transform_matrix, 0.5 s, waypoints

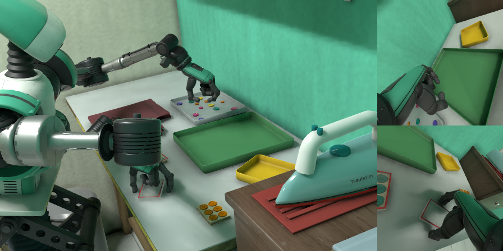R 336 -8 813, 1 0 -100, 98 -19 1, 80, tips 15 -1 124, 24 95 125, 6 95 125, -10 41 66, -22 39 59. L 529 281 928, -1 1 -100, -95 32 1, 13, tips 17 -28 107, 17 -67 108, 6 -43 74, -10 -40 66, -21 -39 60. Base. Camera 421 -1155 1505, 3 91 -41, 99 -9 -11
right matrix: 0.188 0.982 0.007 0.336 0.982 -0.188 0.001 -0.008 0.003 0.007 -1.000 0.813; gripper: 0.080; thumb: 0.015 -0.001 0.124; index: 0.024 0.095 0.125; middle: 0.006 0.095 0.125; ring: -0.010 0.041 0.066; little: -0.022 0.039 0.059
left matrix: -0.323 -0.947 -0.008 0.529 -0.947 0.322 0.008 0.281 -0.005 0.010 -1.000 0.928; gripper: 0.013; thumb: 0.017 -0.028 0.107; index: 0.017 -0.067 0.108; middle: 0.006 -0.043 0.074; ring: -0.010 -0.040 0.066; little: -0.021 -0.039 0.060
base: 0.000 0.000 0.000

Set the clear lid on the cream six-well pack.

right matrix: 0.188 0.982 0.001 0.334 0.982 -0.188 0.000 -0.007 0.000 0.001 -1.000 0.815; gripper: 0.070; thumb: 0.015 0.004 0.124; index: 0.024 0.089 0.125; middle: 0.006 0.090 0.126; little: -0.021 0.039 0.059
left matrix: -0.323 -0.947 -0.009 0.530 -0.947 0.323 0.008 0.281 -0.005 0.011 -1.000 0.928; middle: 0.006 -0.044 0.074; ring: -0.010 -0.041 0.066; little: -0.021 -0.040 0.059
